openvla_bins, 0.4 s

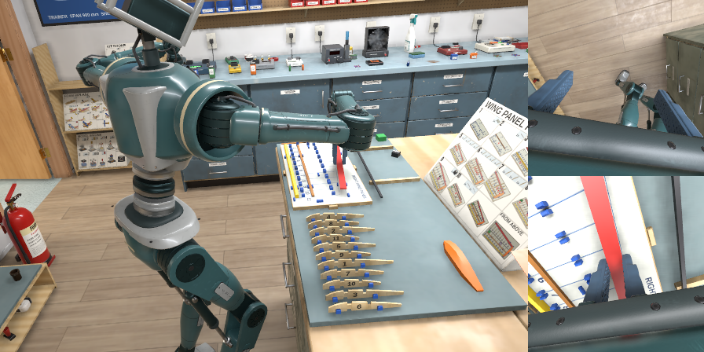R 253 -52 1238, 6 87 49, 99 0 -12, 19. L -337 -313 1495, 6 87 50, 91 16 -38, 110. Base. Camera 637, -6 -87 -49

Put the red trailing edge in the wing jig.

129 135 132 127 128 127 0 128 128 128 128 128 128 255 128 128 128
